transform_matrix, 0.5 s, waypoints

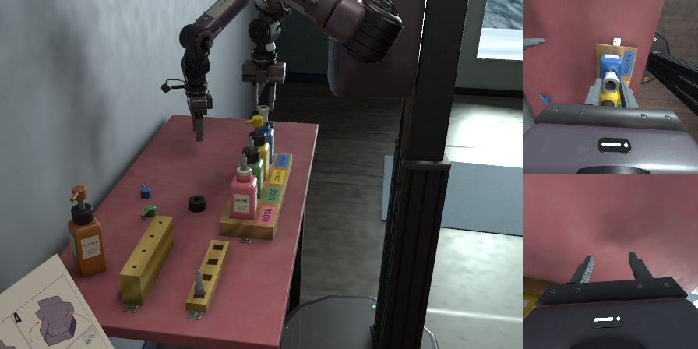R 505 -238 71, 0 0 -100, 27 -96 0, 66. L 304 -135 199, 0 0 -100, -100 9 0, 32. Base. Camera 227 1405 762, 5 -89 -45, -100 -6 1
right matrix: 0.962 0.273 -0.001 0.505 0.273 -0.962 -0.001 -0.238 -0.001 0.001 -1.000 0.071; gripper: 0.066
left matrix: -0.093 -0.996 0.000 0.304 -0.996 0.093 -0.001 -0.135 0.001 0.000 -1.000 0.199; gripper: 0.032
base: 0.000 0.000 0.000

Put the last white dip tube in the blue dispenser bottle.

right matrix: 0.962 0.273 -0.001 0.505 0.273 -0.962 -0.001 -0.238 -0.001 0.001 -1.000 0.070
left matrix: -0.093 -0.996 0.000 0.304 -0.996 0.093 -0.005 -0.135 0.005 0.000 -1.000 0.164; gripper: 0.024
